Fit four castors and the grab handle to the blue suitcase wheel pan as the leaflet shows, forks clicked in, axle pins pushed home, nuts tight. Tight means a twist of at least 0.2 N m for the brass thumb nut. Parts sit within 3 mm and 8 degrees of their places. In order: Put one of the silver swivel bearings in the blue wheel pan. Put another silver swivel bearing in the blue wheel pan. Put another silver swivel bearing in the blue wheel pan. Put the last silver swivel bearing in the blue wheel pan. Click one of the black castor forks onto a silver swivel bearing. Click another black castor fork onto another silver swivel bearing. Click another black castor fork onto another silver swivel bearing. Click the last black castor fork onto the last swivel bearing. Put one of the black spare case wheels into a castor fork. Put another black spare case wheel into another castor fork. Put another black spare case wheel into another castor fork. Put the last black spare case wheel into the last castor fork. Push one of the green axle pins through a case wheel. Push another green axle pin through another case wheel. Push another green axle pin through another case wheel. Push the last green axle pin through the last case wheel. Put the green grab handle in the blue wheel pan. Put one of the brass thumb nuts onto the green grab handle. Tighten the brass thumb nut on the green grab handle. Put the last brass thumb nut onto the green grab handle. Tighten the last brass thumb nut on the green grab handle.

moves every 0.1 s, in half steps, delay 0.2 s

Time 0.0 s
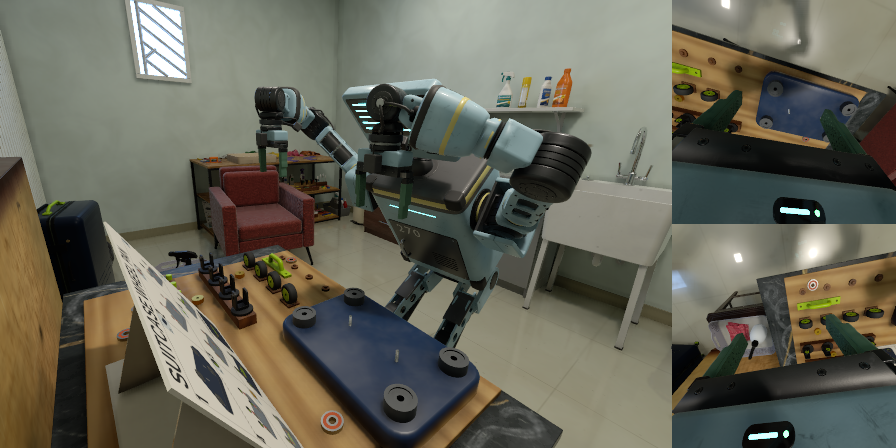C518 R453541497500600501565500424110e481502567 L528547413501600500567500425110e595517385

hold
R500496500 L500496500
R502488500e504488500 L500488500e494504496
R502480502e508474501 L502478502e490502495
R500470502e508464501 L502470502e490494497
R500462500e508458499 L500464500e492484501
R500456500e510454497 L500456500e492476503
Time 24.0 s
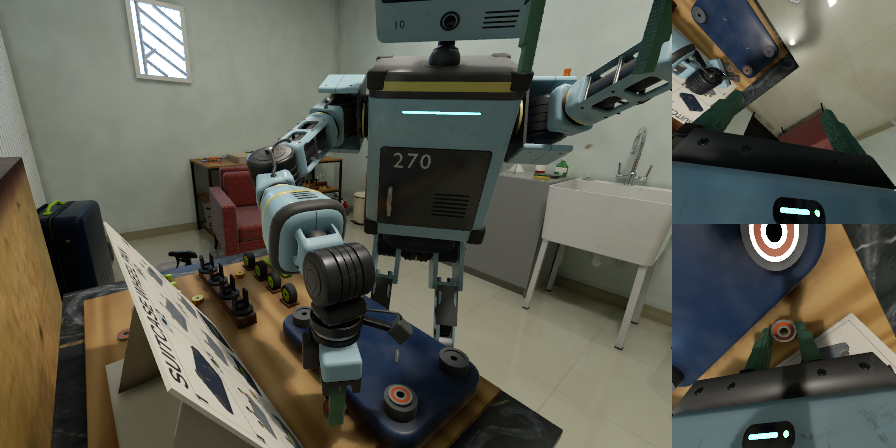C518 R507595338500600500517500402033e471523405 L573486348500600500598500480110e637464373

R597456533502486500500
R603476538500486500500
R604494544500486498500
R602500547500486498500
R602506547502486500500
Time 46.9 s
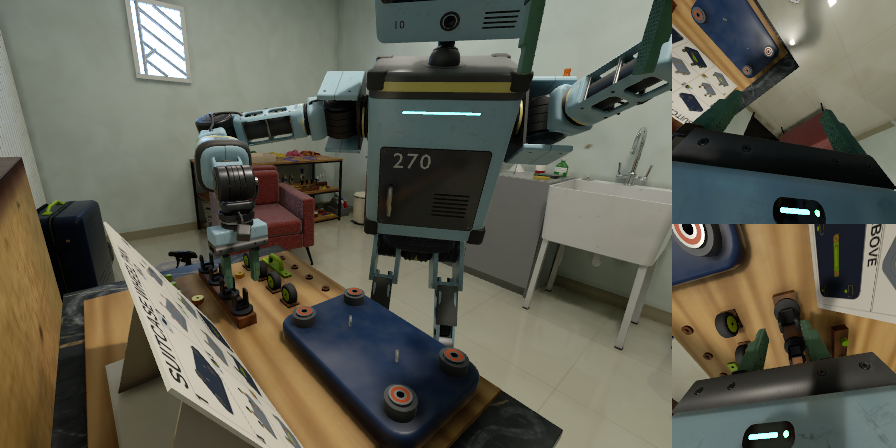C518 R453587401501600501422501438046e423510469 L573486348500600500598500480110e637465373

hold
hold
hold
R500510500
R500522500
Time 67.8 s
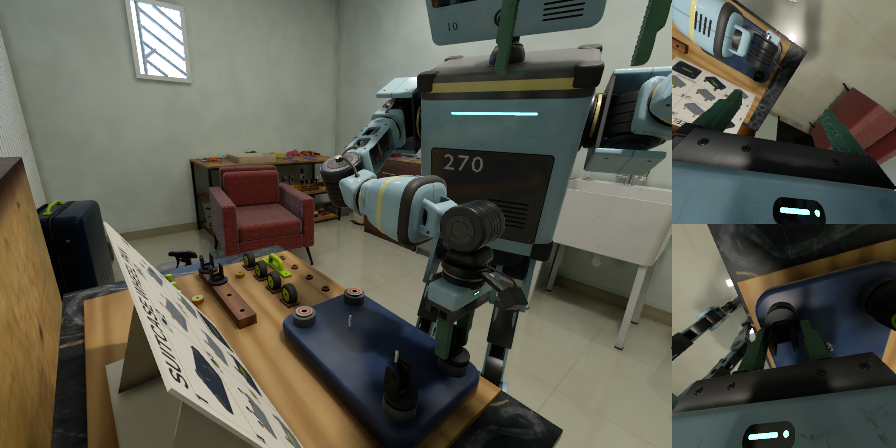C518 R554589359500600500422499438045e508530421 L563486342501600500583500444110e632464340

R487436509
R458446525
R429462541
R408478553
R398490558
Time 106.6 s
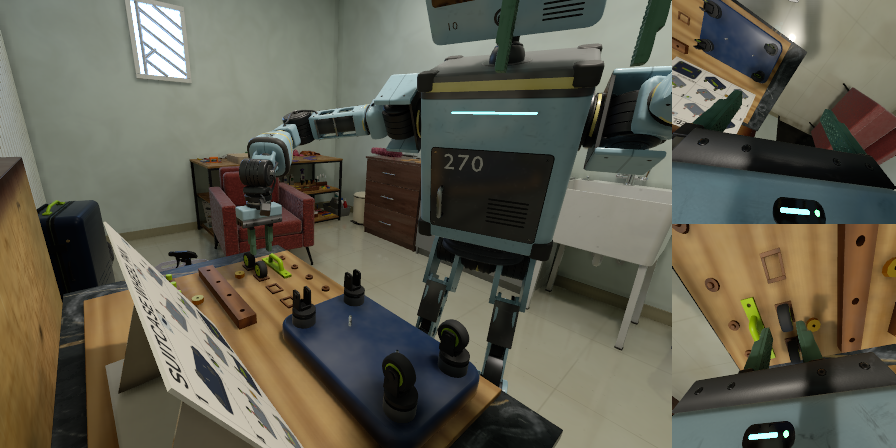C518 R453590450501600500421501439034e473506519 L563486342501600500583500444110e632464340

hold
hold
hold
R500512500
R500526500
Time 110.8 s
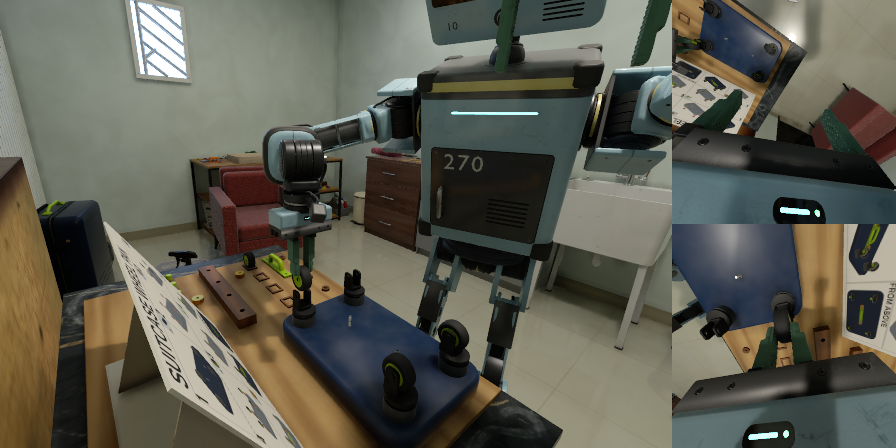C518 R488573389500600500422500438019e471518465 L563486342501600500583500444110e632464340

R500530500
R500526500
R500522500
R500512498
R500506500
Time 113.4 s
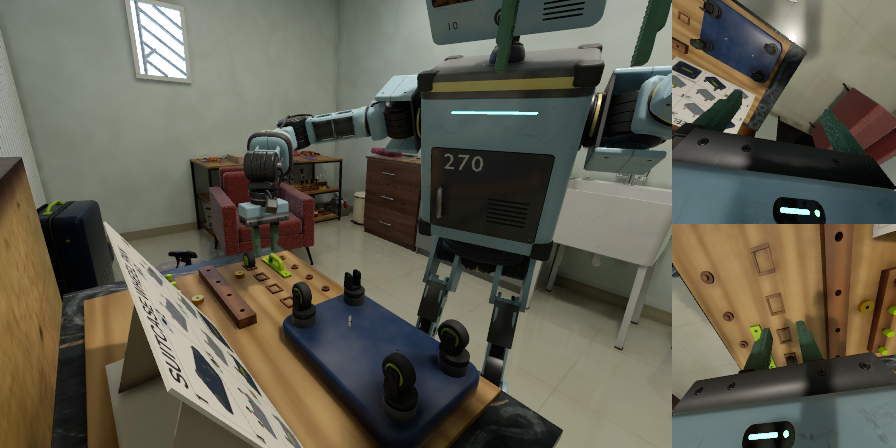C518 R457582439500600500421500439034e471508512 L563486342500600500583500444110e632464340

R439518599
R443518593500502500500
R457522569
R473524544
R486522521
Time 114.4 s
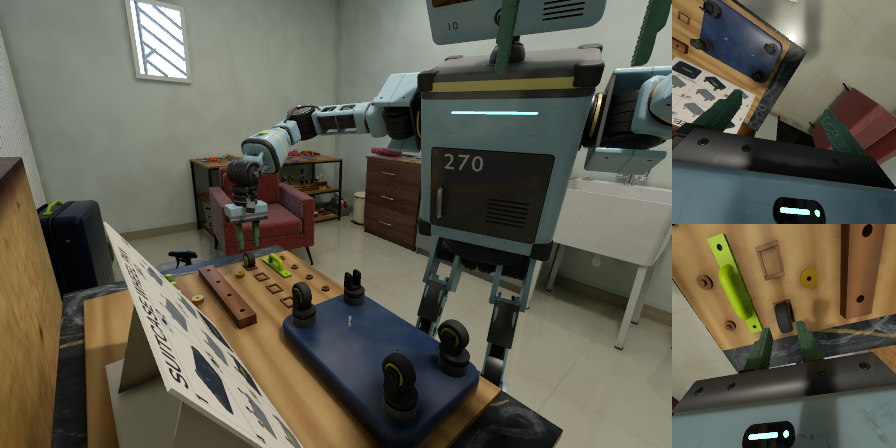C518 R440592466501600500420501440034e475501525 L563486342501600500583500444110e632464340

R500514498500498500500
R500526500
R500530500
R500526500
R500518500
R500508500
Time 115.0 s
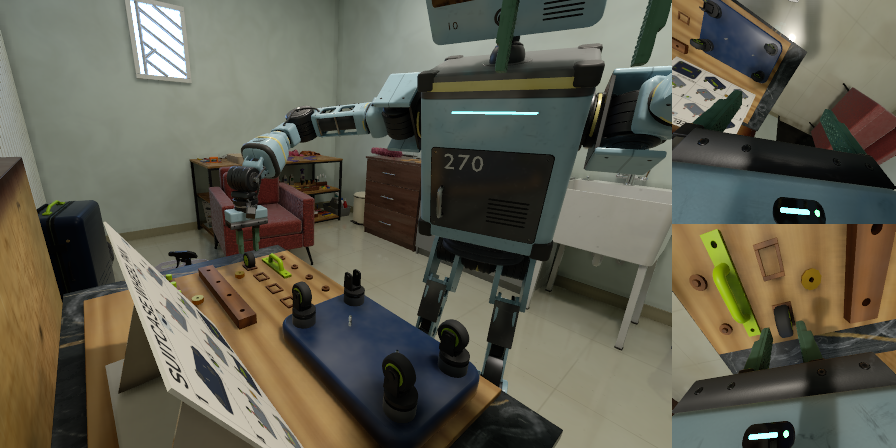C518 R440597466501600500421501439034e475504523 L563486342501600500583500444110e632464340

hold
hold
R500500500500500500478
hold
hold
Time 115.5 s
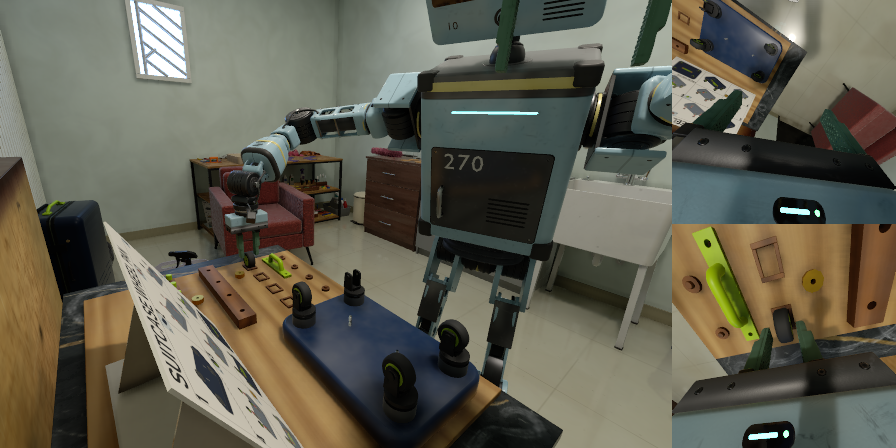C518 R440599466501600500421501439029e475504523 L563486342501600500583500444110e632464340

hold
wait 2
R500488496500500500490
R503476488
R509466461
R519460434
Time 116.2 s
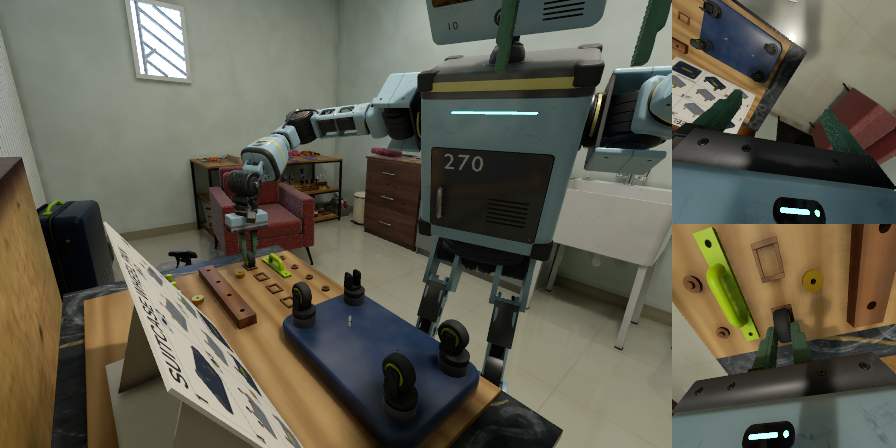C518 R440597465500600500421501439019e475503523 L563486342501600500583500444110e632464340

R534456415
R547456408e485512461
R557456409500498500500e485510457
R566456415e484508453
R574458422
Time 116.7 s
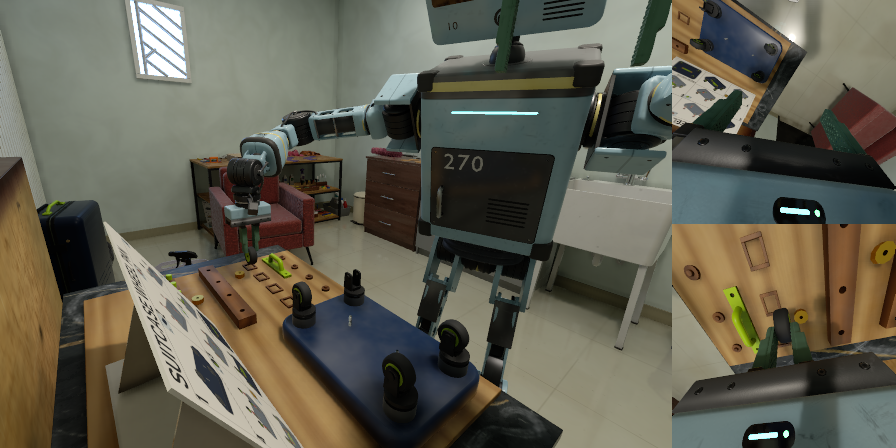C518 R449586445500600500421500439019e471507514 L563486342501600500583500444110e632464340

R583460426
R587462431
R592464437
R596466443
R600470448
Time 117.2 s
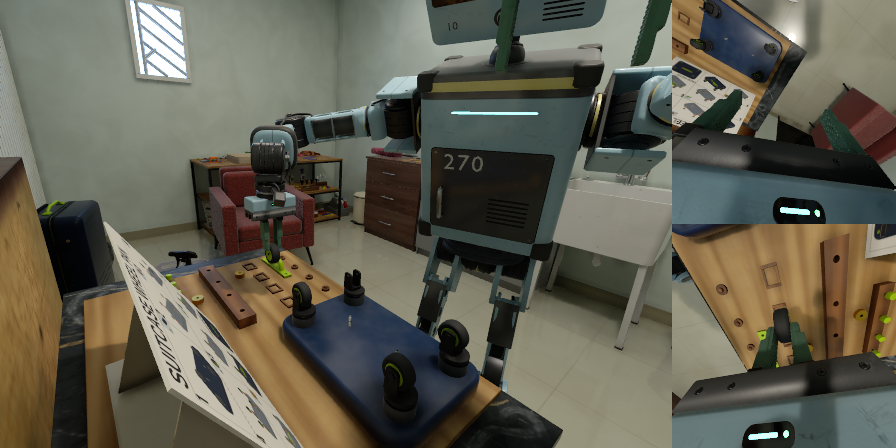C518 R473573423500600501421500438019e468510500 L563486342501600500583500444110e632464340

R605474456
R608478464
R610484470e505512427
R605490478
R579504488
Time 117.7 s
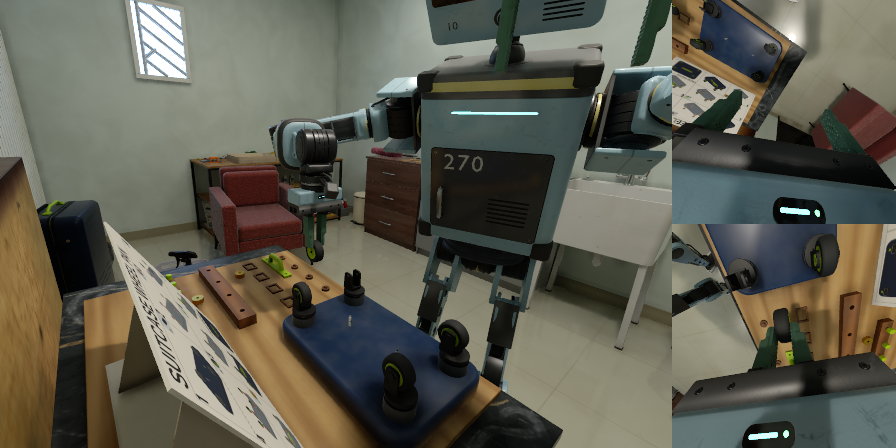C518 R502567412500600500421500438019e468515481 L563486342501600500583500444110e632464340

R554516494
R526518498
R508516499
hold
R498502500
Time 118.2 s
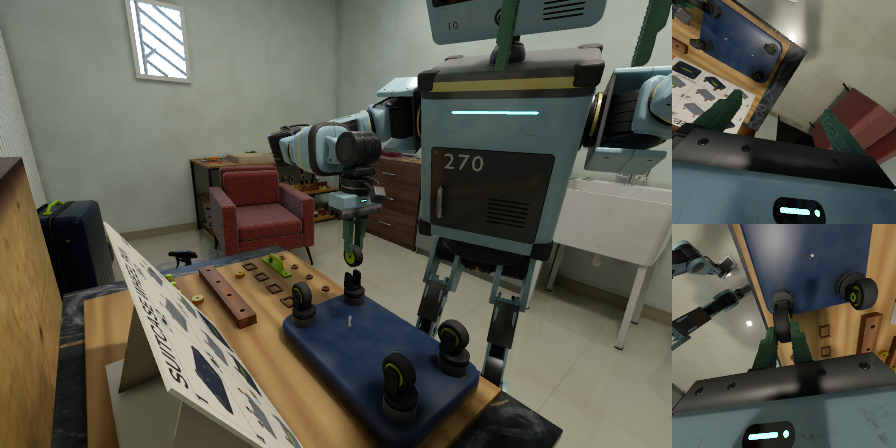C518 R515569410500600501421500438019e470518473 L563486342501600500583500444110e632464340

hold
R500500500
hold
R500504500
R502510500500498500500
R502514500
R500516500
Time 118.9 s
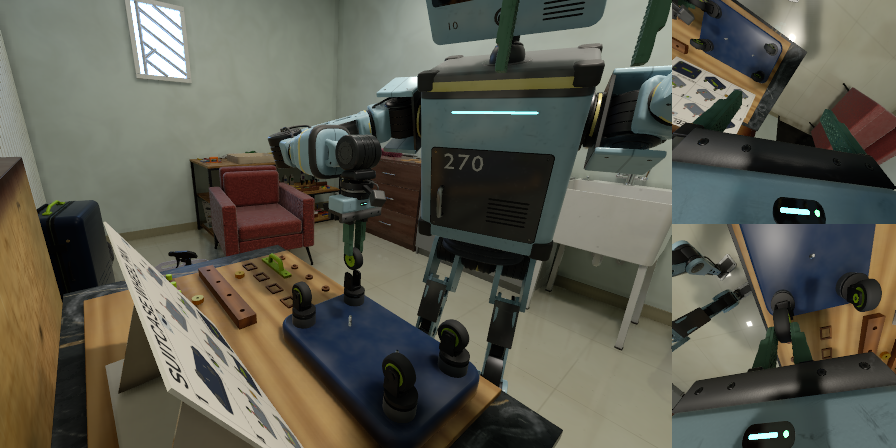C518 R515570410500600500422500438019e470519473 L563486342501600500583500444110e632464340

R500522500
R500528500
R500530500
R500528500
R500522500
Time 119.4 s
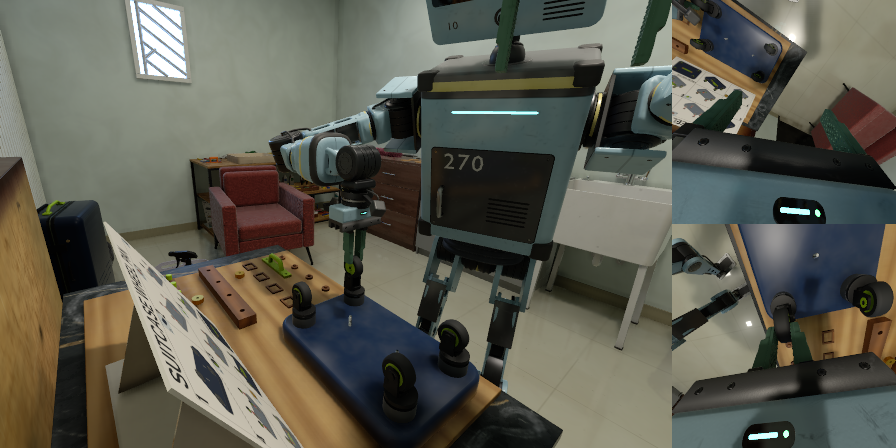C518 R515576410500600501422500437019e471522474 L563486342501600500583500444110e632464340

R500514500
R500506500
hold
hold
R500500500500500500515
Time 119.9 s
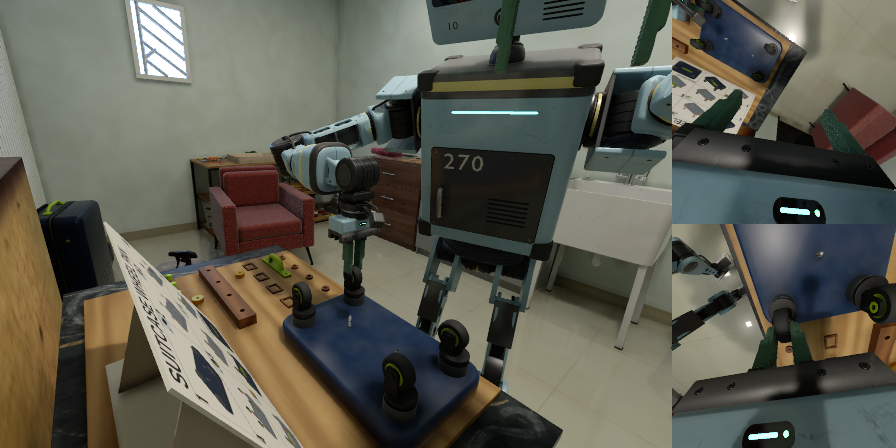C518 R515581410500600500422500437019e471523474 L563486342501600500583500444110e632464340

hold
hold
hold
R500490500
R498476500
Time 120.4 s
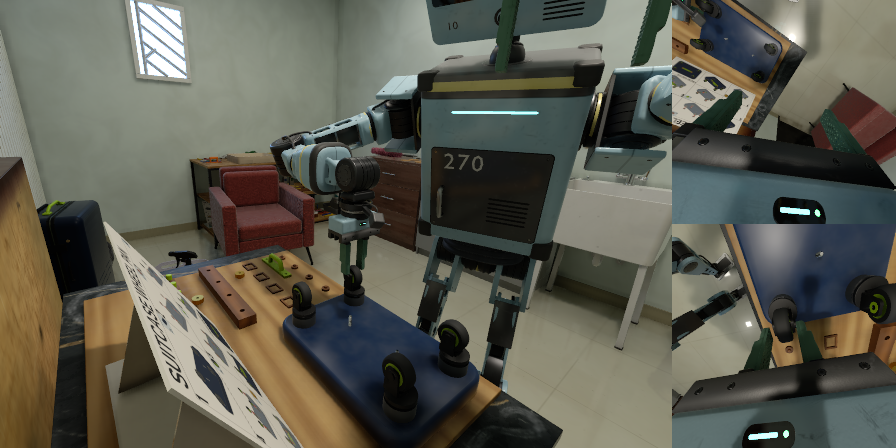C518 R515581410500600500422500437034e471523474 L563486342501600500583500444110e632464340

R478470504498504500500
R449476510492508501500
R419492516486514497496
R397508520478522496500
R387516522470528496500
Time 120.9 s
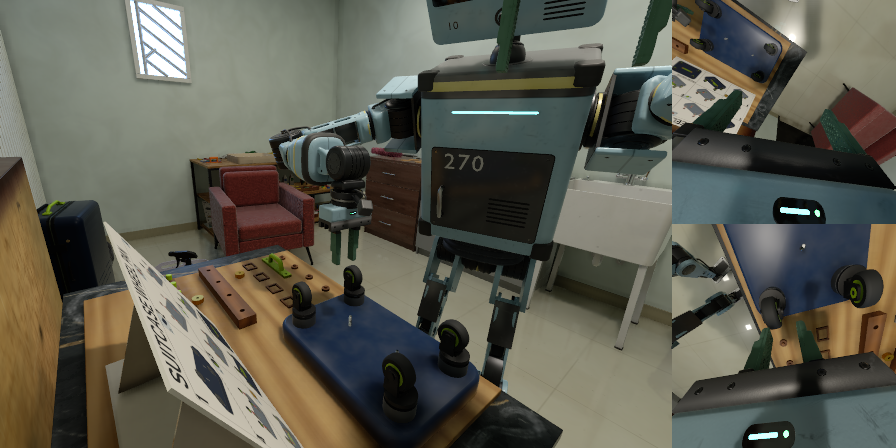C518 R502576412501600492417497444030e469519484 L563486342500600500583500444110e632464340

R386520525468532496500
R386522525468532496500
R388524524468530496500
R386526527466532497500
R386526529466532497500
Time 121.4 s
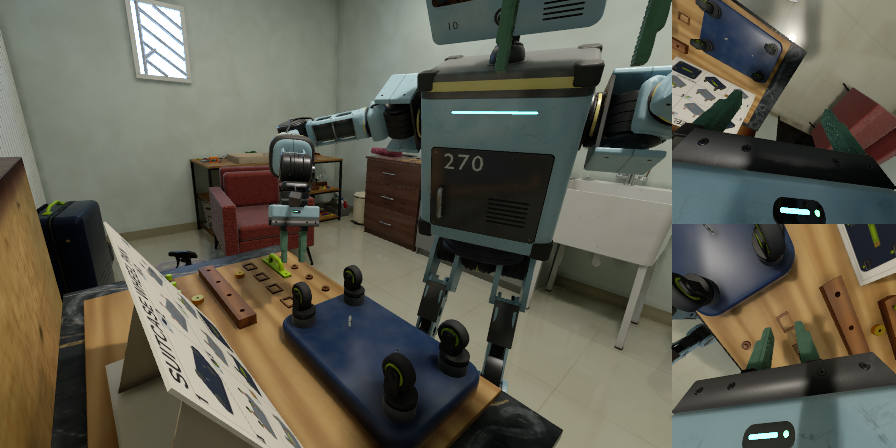C518 R474581418499594466405489470030e471510512 L563486342500600500583500444110e632464340

R386524529467532494500
R386524529467532494500
R394522528468530496500
R410516525472526498500
R417512522476522498500
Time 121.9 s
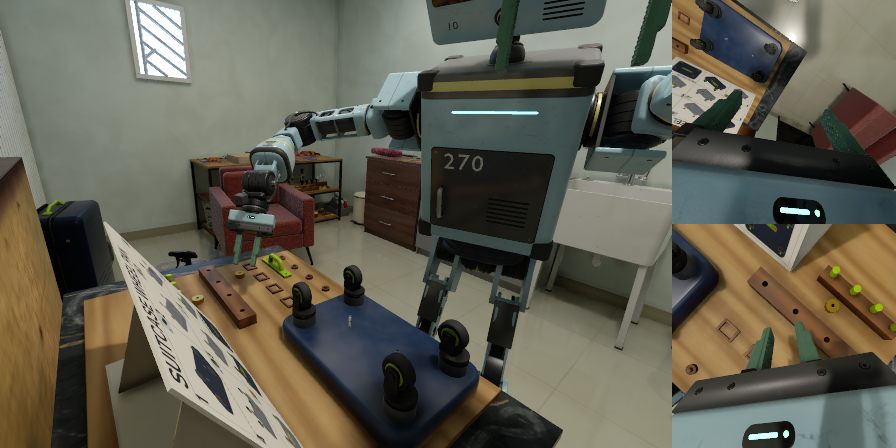C518 R443588426489580441401489503030e474506522 L563486342500600500583500444110e632464340

R421512520478520498500
R421512520478520498500e506534500
R423510520478522498500e508544499
R414510527478522496500
R398506526478520498500
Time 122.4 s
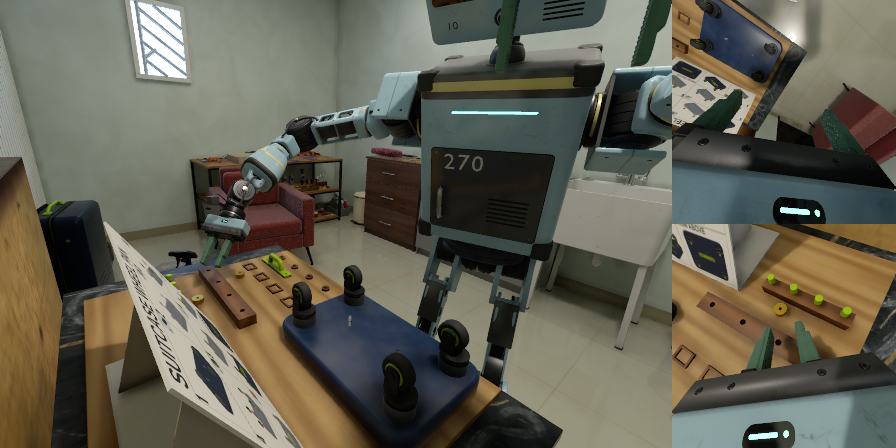C518 R421592433478566429403495525030e476513522 L563486342501600500583500444110e632464340

R405510521484516499500
R430510505492510499500
R459508493
R483510487
R495508490
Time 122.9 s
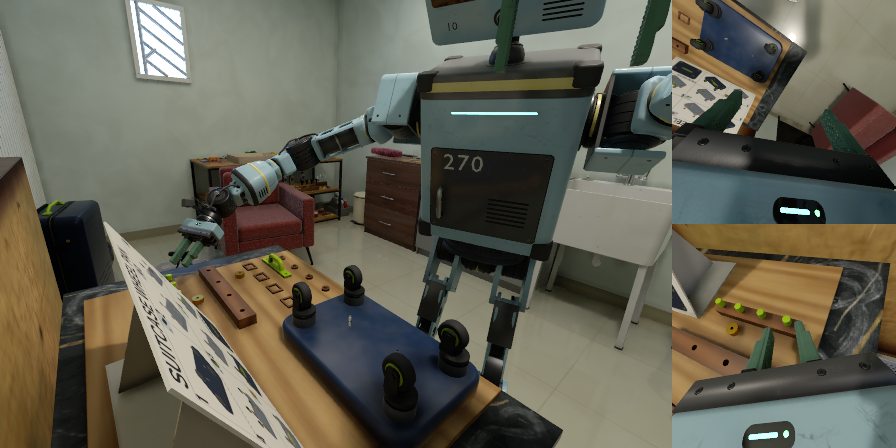C518 R400594436470558424407500537030e476527513 L563486342501600500583500444110e632464340

hold
hold
R500500498
R497506488
R494514478
R494518476
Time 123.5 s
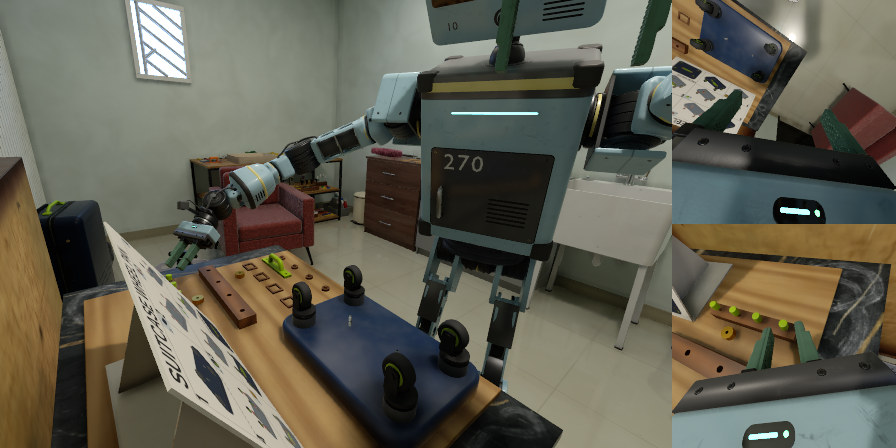C518 R399595434470558424407500537030e476529509 L563486342501600500583500444110e632464340

R492516479
R493512484
R497506492
hold
hold
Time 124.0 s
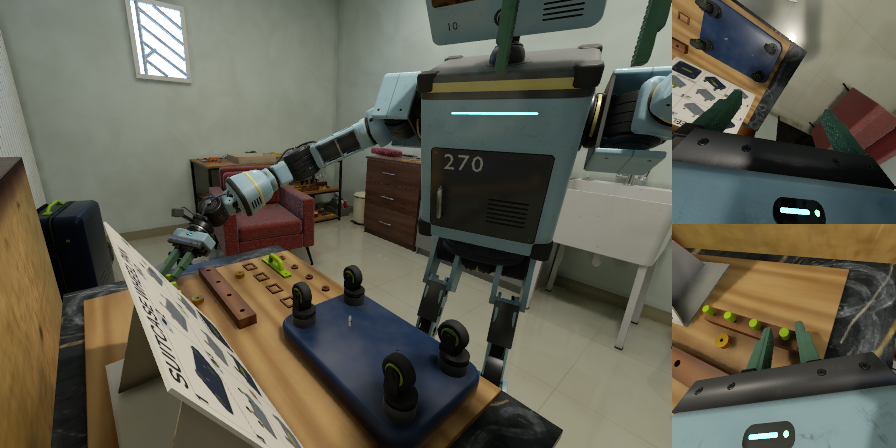C518 R398599429470558424407500537030e476533502 L563486342501600500583500444110e632464340

hold
R498500500500500500470
hold
hold
hold
hold
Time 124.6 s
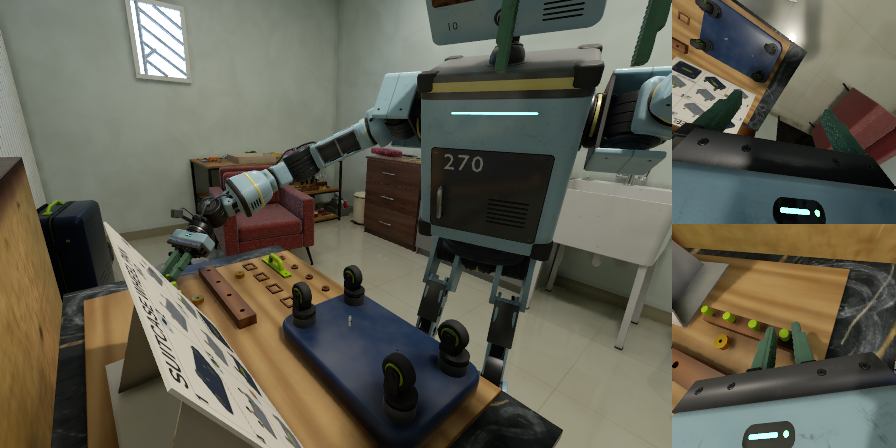C518 R397599429470558424407500537012e476533502 L563486342501600500583500444110e632464340

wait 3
R500480500
R504456498500498500500
R521436488502494504500
R544430475507488510500
R571434463513478519500
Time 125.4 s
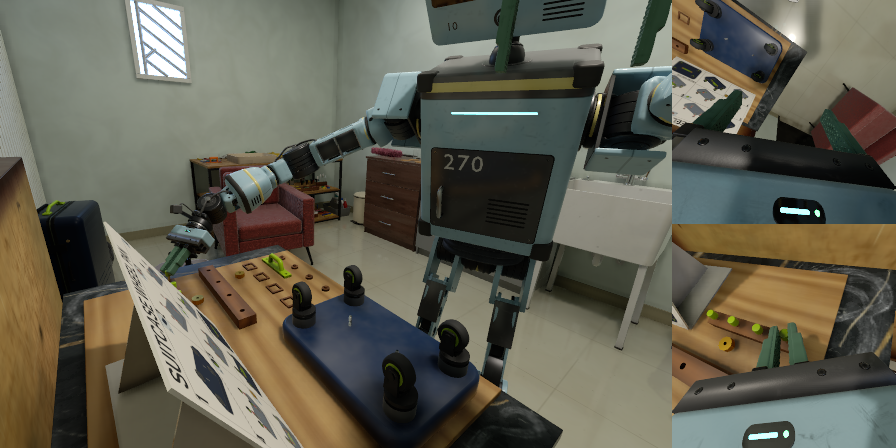C518 R398593428470558424407499536012e475527508 L563486342501600500583500444110e632464340

R591444453520468525500
R599458451522462528500
R597466453522462530500e493452509
R597474453522462530500e492464497
R593478455524462530500e493478492
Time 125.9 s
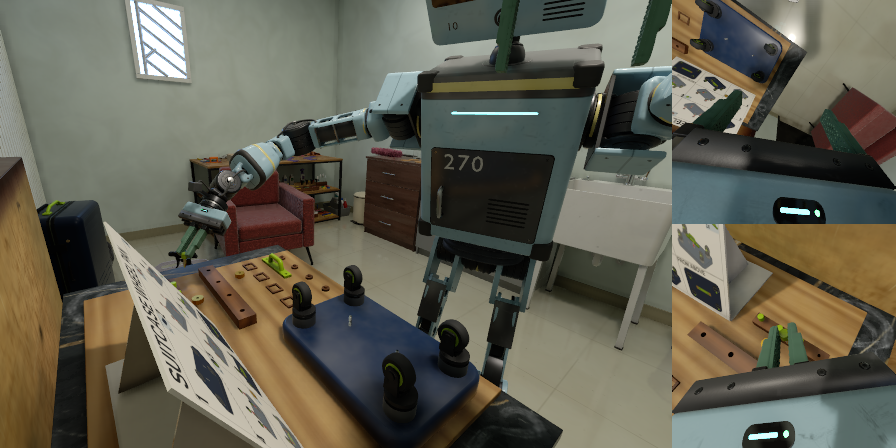C518 R420578418476564427404475509012e472510516 L563486342501600500583500444110e632464340

R595484455524460532500e493490484
R601488452527458534500e492502479
R606486448527456536500
R610490446527456536500
R608494446527456536500
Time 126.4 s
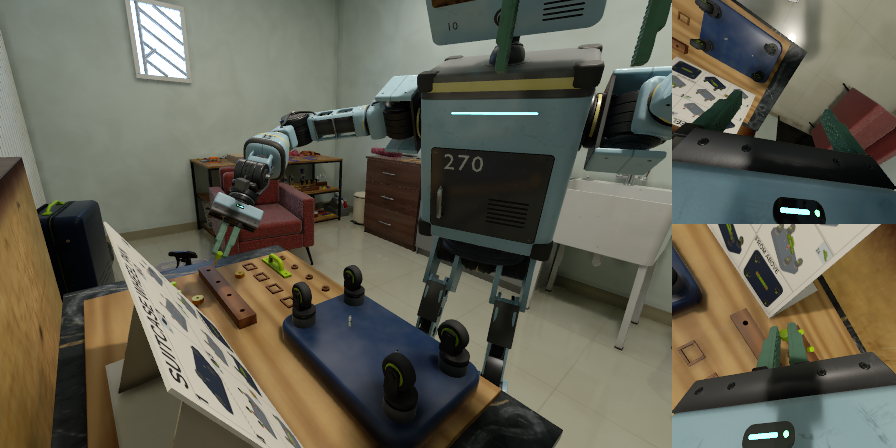C518 R450572403482575436424448461012e470508512 L563486342501600500583500444110e632464340

R610496446527456536500
R610498446529456536500
R610502446529456538500e494522394
R608504446527456538500e499514384
R606506446527456536500e509508373
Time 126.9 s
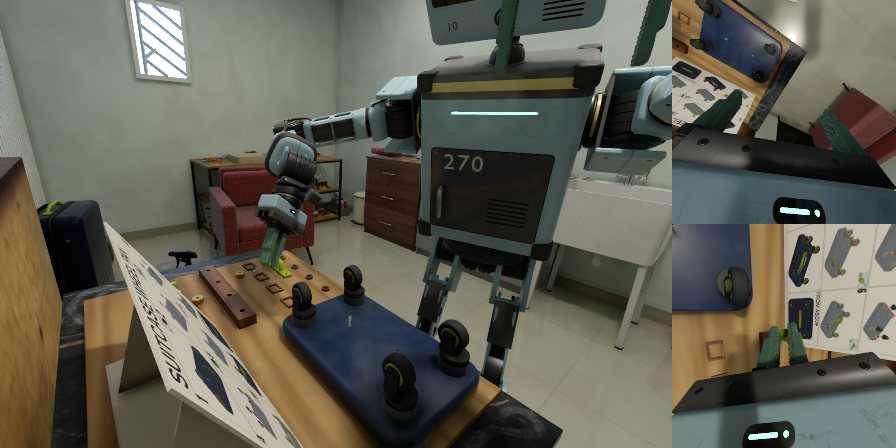C518 R477571390479582447463443427012e468514490 L563486342501600500583500444110e632464340

R608512446529456536500e520506364
R606512444529458536500e534504359
R606514444529456536500e550504360
R604518444527456536500e562502365
R604520442527458534500
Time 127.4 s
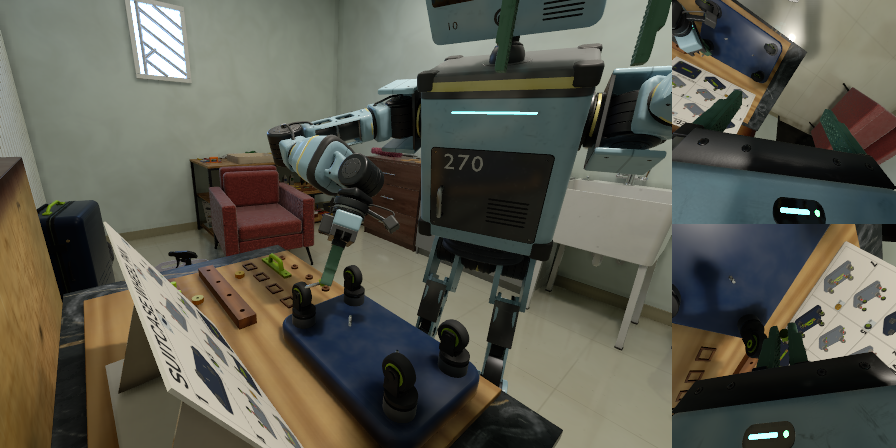C518 R506573375469585458516462409012e475516453 L563486342501600500583500444110e632464340

R604524440524460532500
R602526438522462530500
R594534437518470523500
R578534440511480515500
R544528449504490506500
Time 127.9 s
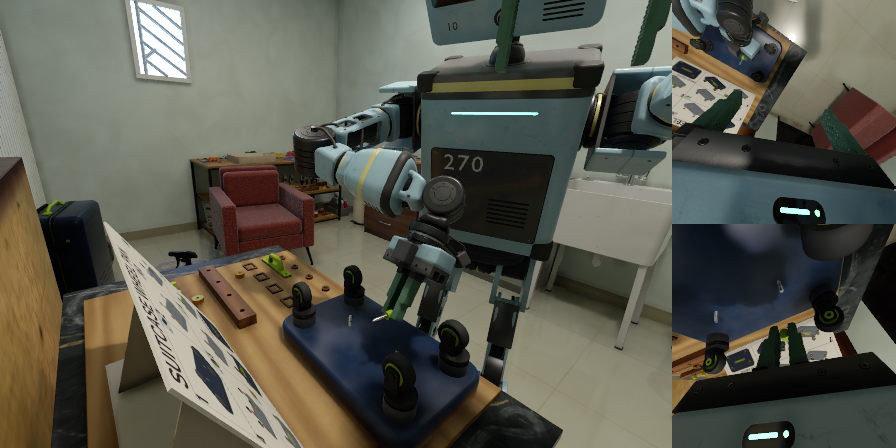C518 R533580359456582464557494418012e499517422 L563486342501600500583500444110e632464340

R513518461502496502500
R494508478
R491502491
R494500496
R498500498
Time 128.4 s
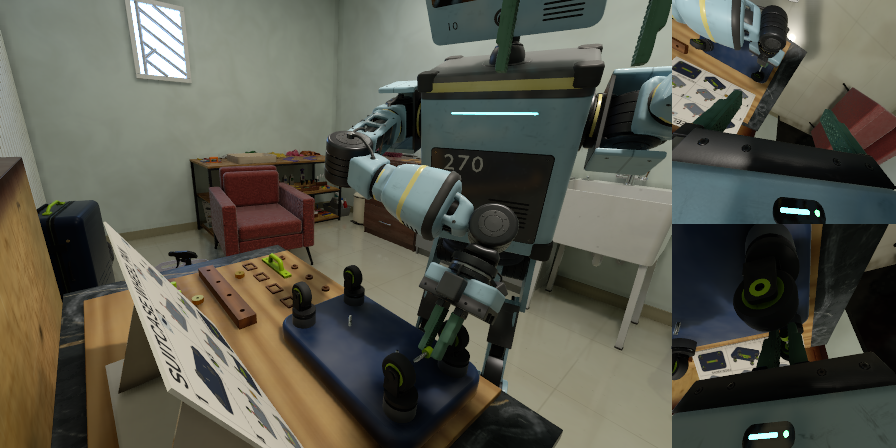C518 R540585348454582465562501422012e509518416 L563486342501600500583500444110e632464340

hold
hold
R492500497
R485500491
R485500491
R489500493
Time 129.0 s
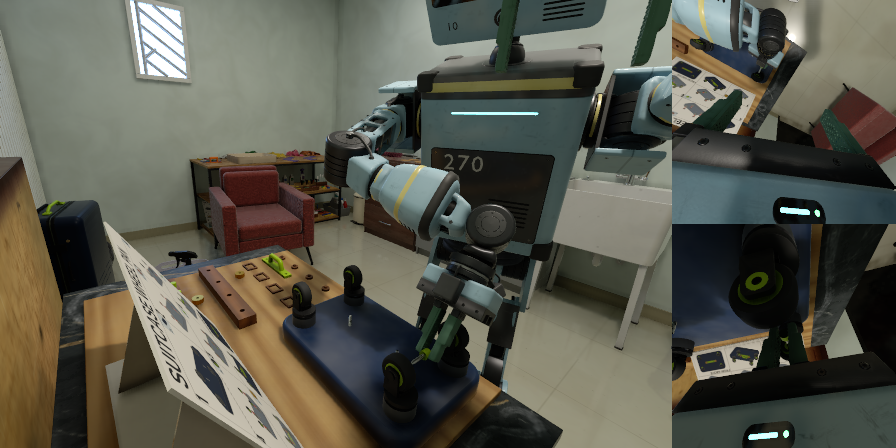C518 R538585347454582464562501422012e508518416 L563486342501600500583500444110e632464340

R489500491
R485500489
R483500487
R483500487
R485500489
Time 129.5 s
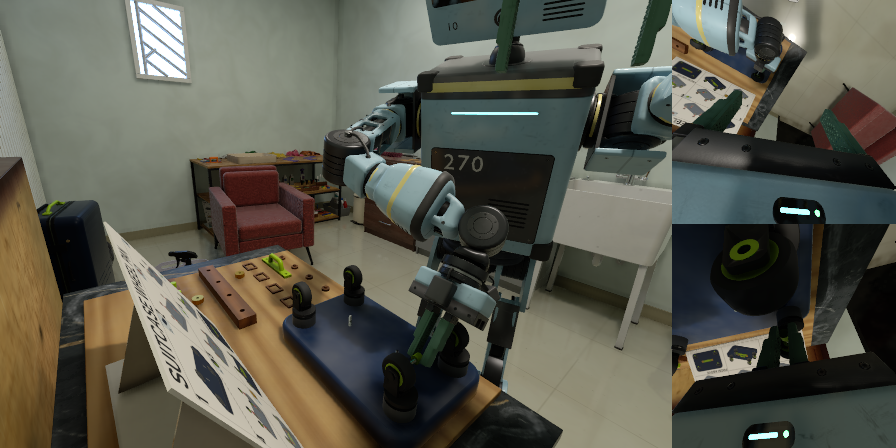C518 R535585345454582464562501422012e507518417 L563486342501600500583500444110e632464340

R487500489
R491500493
R494500494
hold
hold
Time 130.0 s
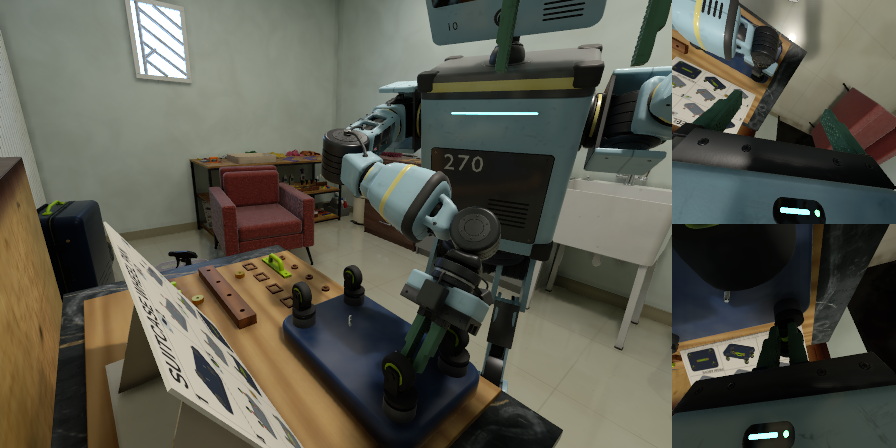C518 R532585342455582464562501422012e507517417 L563486342501600500583500444110e632464340

R498500498498502500511
hold
R500502500500500500500
hold
R502498502
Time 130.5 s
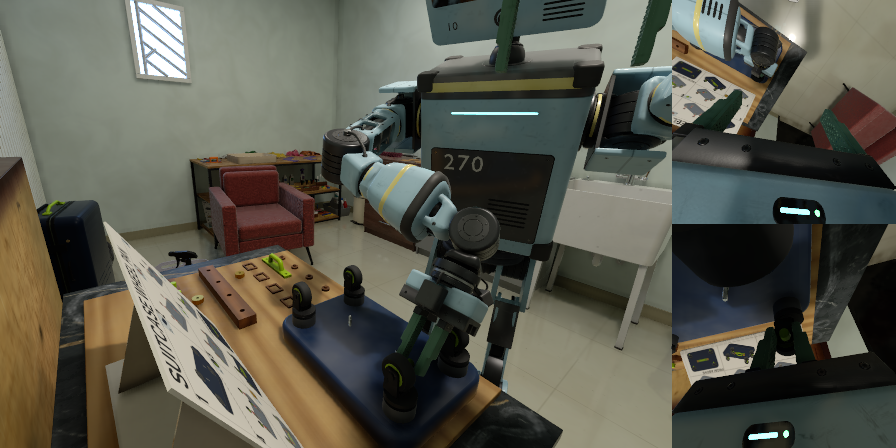C518 R531585342454581464562500421023e507517417 L563486342501600500583500444110e632464340

R507482508
R507466518498502498500
R484456531496508494500
R451456544491516489507
R424462552482528477500
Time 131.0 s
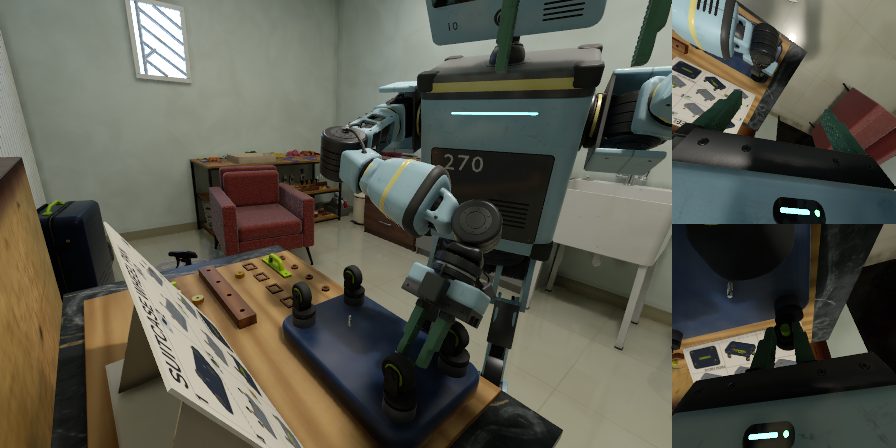C518 R531579346455582464560498420023e503514419 L563486342500600500583500444110e632464340

R406472559478538468500
R400480562473542464500
R398484562471546462500
R400490560471546462500
R400494560471546462500
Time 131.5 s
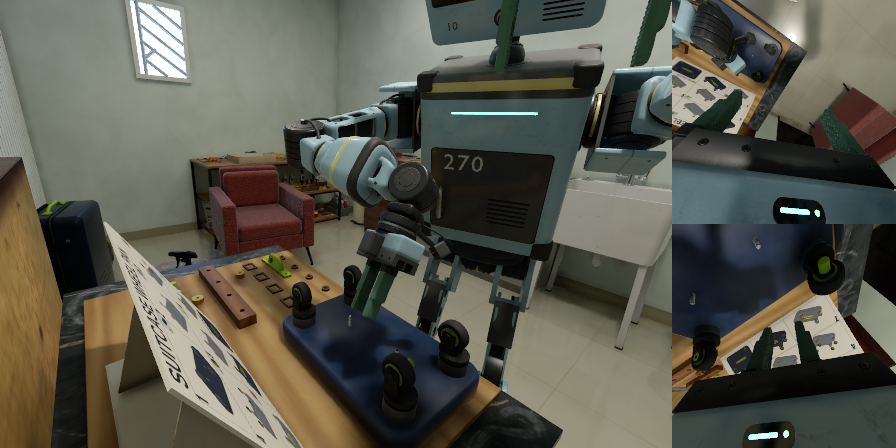C518 R510572360465585460529470409030e479514445 L563486342500600500583500444110e632464340

R400496562471546462500
R398498562471548462500
R400500562471546462500
R402502563471546462500
R400504564471546462500
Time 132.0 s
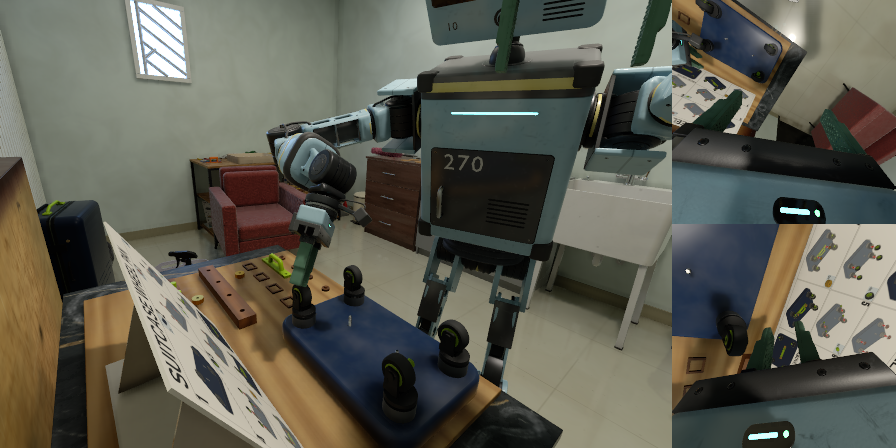C518 R480570378478583448468444424030e468516480 L563486342500600500583500444110e632464340

R400506564471546462500
R402510563471546462500
R402512563471546462500
R400514564471546462500
R403516565471544462500
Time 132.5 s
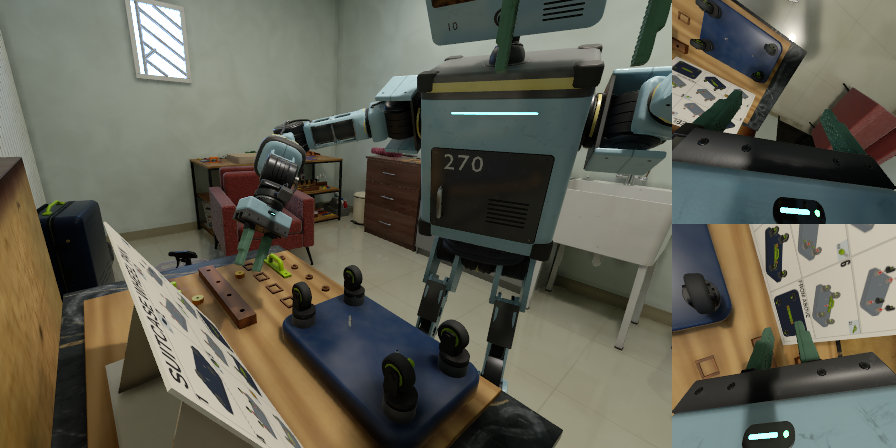C518 R456572394481575437425447459030e470513506 L563486342500600500583500444110e632464340

R408520563473542464500
R414522559473542466500
R424522554476538470500
R431524549480532473500
R435524545482530475500e509522509
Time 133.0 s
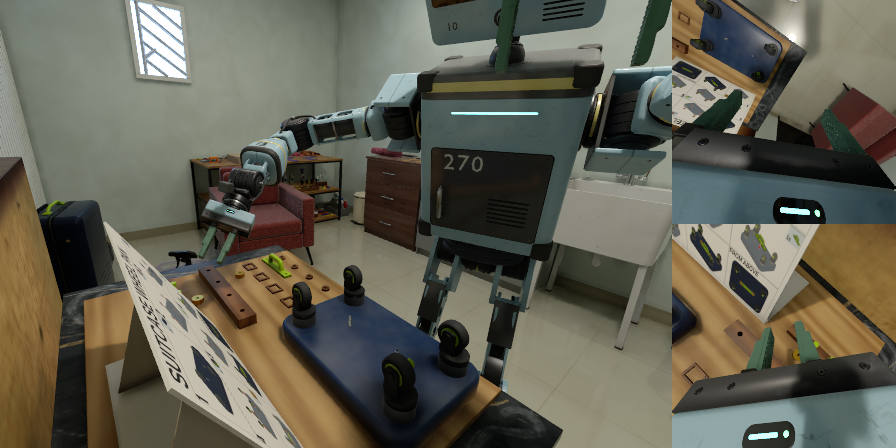C518 R431577411477565427404473506030e472510516 L563486342500600500583500444110e632464340

R439532545484526477500
R441542547487522481500
R443544540489518487500
R454544528491512491500
R469544512496506494500
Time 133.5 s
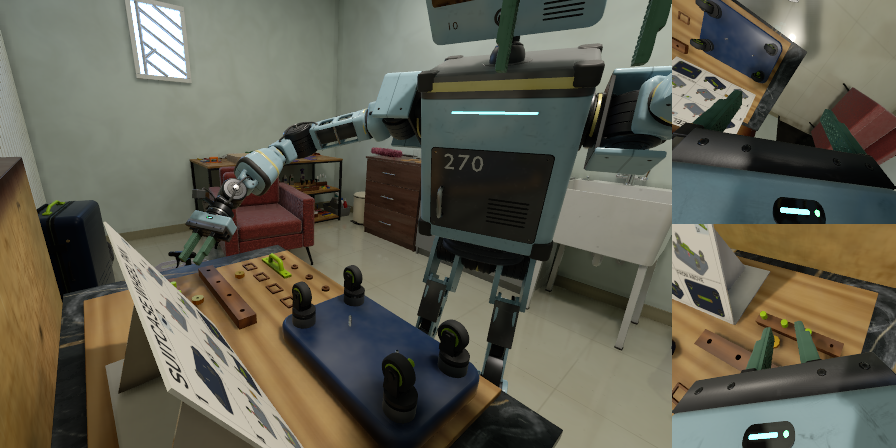C518 R414586424471559425406496533030e475520516 L563486342501600500583500444110e632464340

R484534499
R491516491
R497506492
hold
R500500500
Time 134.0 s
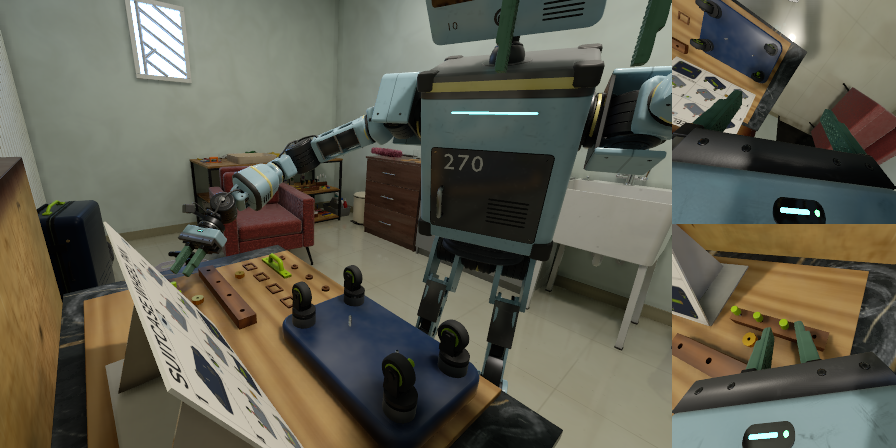C518 R407595425471558424407500536030e476528511 L563486342501600500583500444110e632464340

hold
R500500498
R497506490
R495514480
R492518475
R490518479
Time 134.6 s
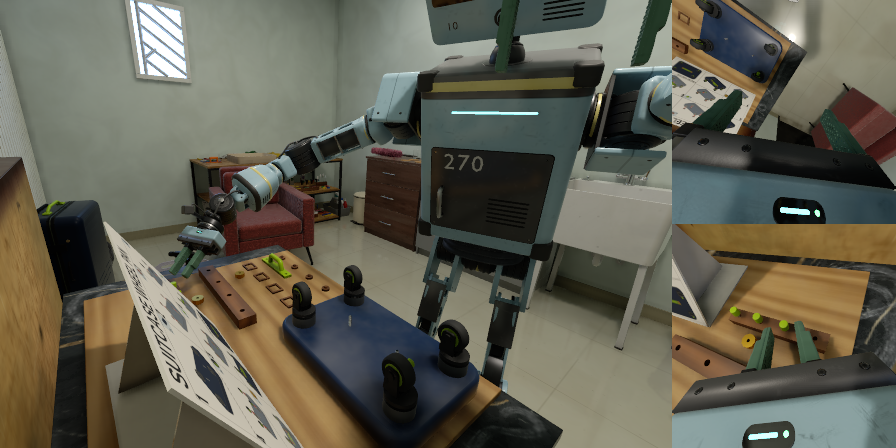C518 R407596424470558424407500537030e476530509 L563486342501600500583500444110e632464340

R493512484
R497506492
hold
R500502500
R500502500500502500470
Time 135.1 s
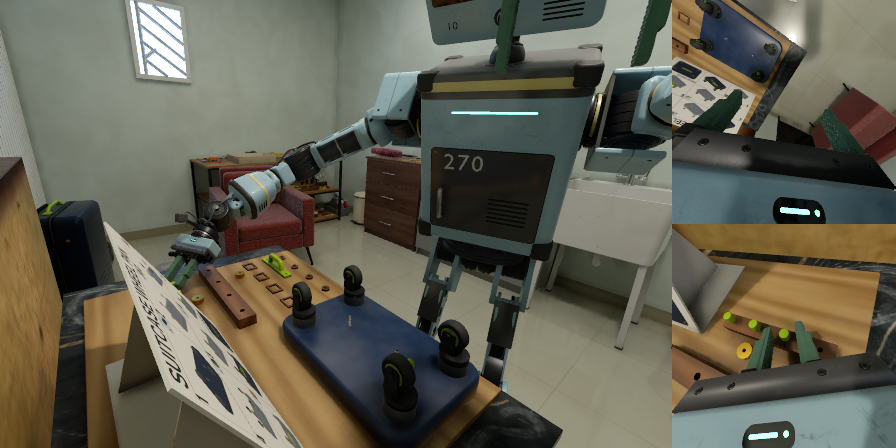C518 R405599419470558424407500536030e476533504 L563486342501600500583500444110e632464340

hold
R500500500500500500500
hold
hold
hold
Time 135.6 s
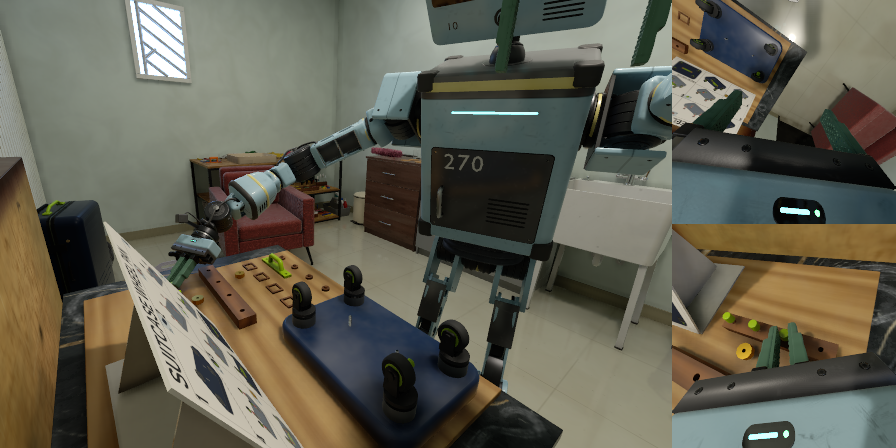C518 R405599419470558424407500537012e476533504 L563486342501600500583500444110e632464340

R500480500
R504456498
R519434493502494504500
R541426487507488510500
R561430481511482513500
